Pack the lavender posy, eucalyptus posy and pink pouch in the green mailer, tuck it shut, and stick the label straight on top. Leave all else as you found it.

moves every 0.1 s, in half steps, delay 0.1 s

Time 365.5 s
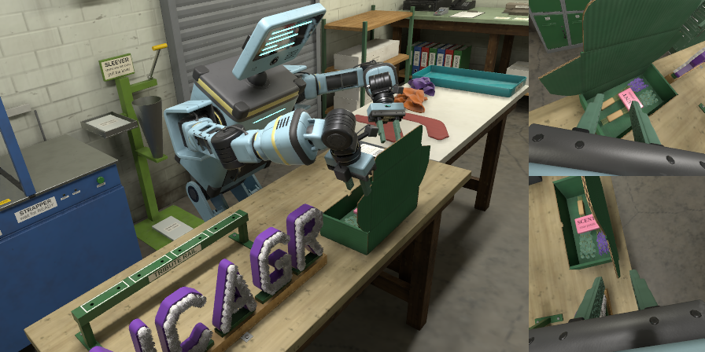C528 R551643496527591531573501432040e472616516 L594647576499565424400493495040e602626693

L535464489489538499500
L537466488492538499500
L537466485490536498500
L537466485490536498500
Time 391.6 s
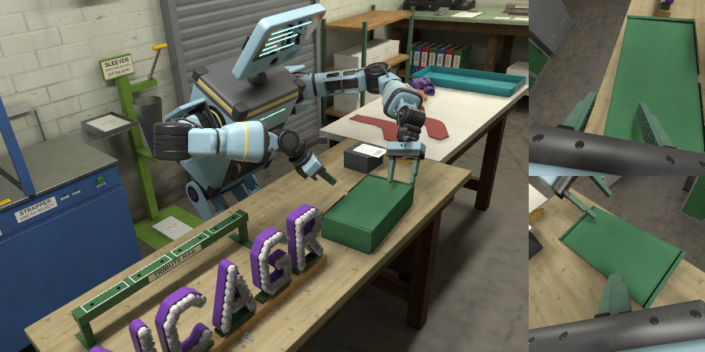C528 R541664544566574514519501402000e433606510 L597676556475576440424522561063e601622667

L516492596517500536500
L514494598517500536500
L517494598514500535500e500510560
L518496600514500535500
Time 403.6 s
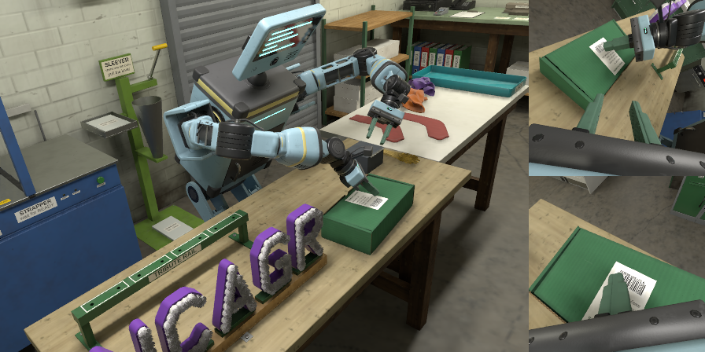C528 R575680550567574503503501400000e474612518 L585656596454563437412459523040e598615707

R514520488
R503526497
R500518500
hold
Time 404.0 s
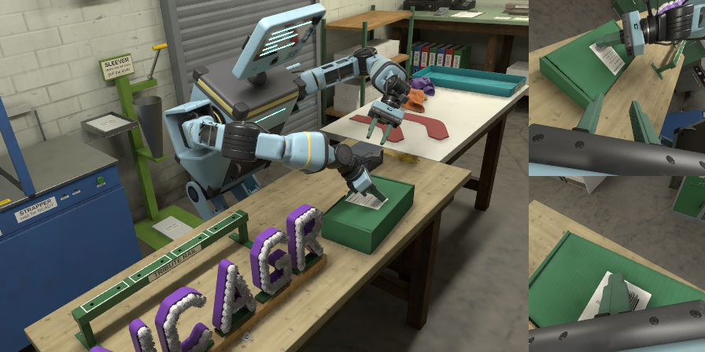C528 R580684547567574503503501400000e476614519 L585656596454563438412458523040e598615707

hold
hold
hold
R496484498
R487460497500500500540
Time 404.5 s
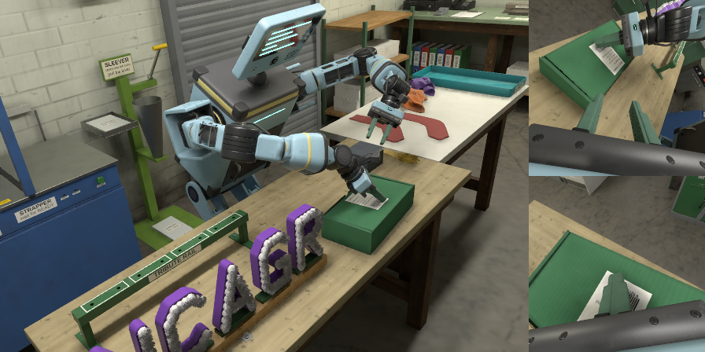C528 R580684547567574503503501400000e476615519 L584656596454563438412458523040e598615707

R464444491500500500500e460460489
R435448484e438458482
R418454480e416466474
R411458478e406472475
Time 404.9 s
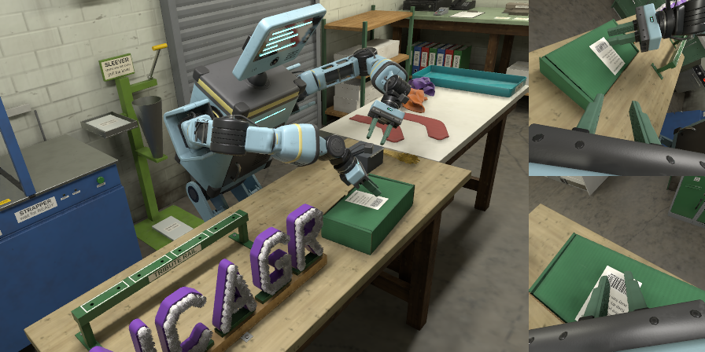C528 R572674545567574503503501400031e467608517 L585656596454563438412458523040e598615707

R408460478
R408460478
R408460478
R408460478e393516488
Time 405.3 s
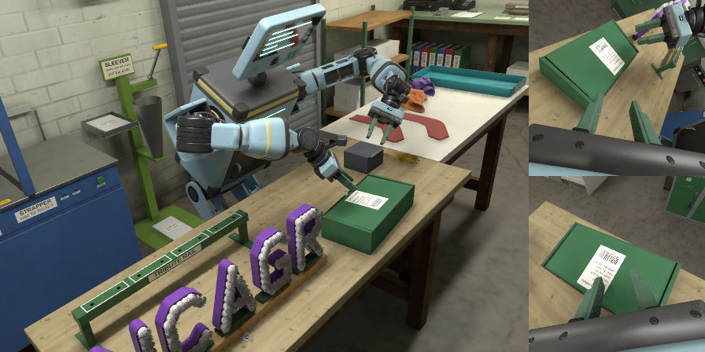C528 R553665540567574503503501400040e446603512 L585656596454563438412458523040e598615707

R411462478e394526492
R417464479e404534497
R432470484
R451480489
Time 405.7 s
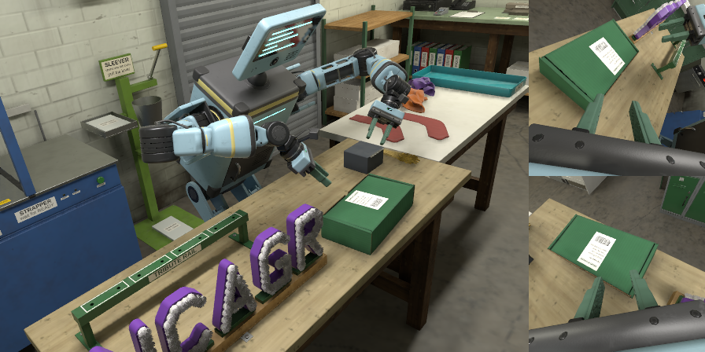C528 R533656535567574503503501400040e423608510 L585656596454563438412458523040e598615707

R476490494
hold
hold
hold
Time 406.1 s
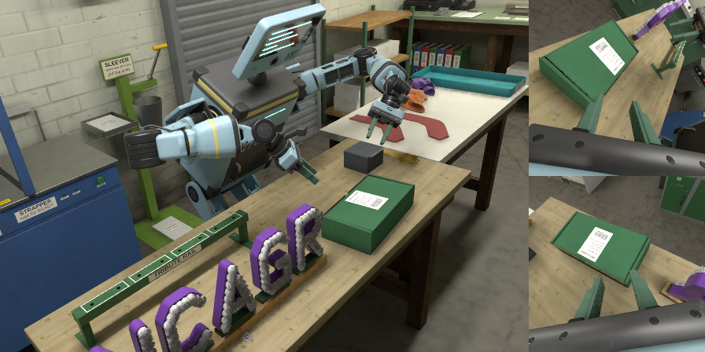C528 R527653533567574503504501400040e416610511 L585656596454563438412458523040e598615707

R499500498
hold
hold
hold
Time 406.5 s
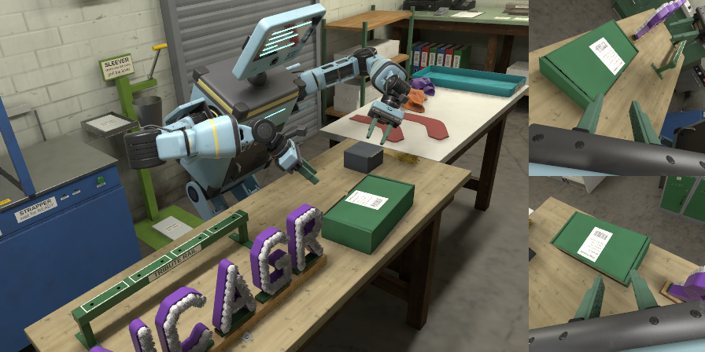C528 R527653533567574503503501400040e415610511 L585656596454563438412458523040e598615707

hold
hold
hold
hold
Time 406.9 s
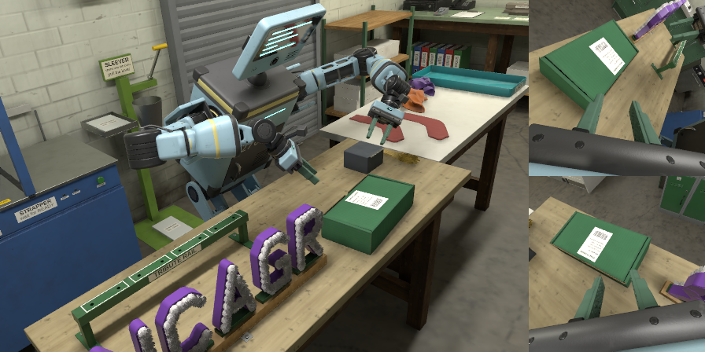C528 R527653533567574503503501400040e415610511 L585656596454563438412458523040e598615707

hold
hold
hold
hold
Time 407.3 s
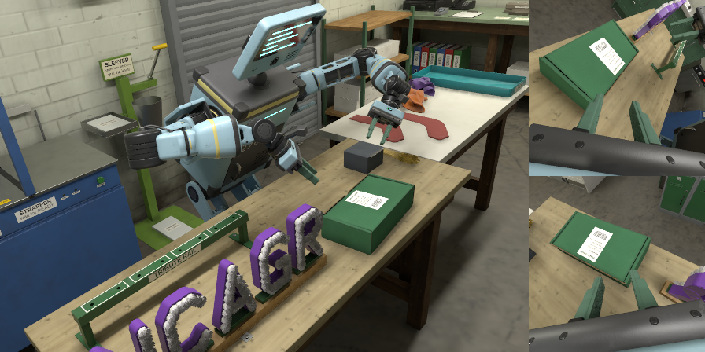C528 R527653533567574503503501400040e416610511 L585656596454563438412458523040e598615707

done
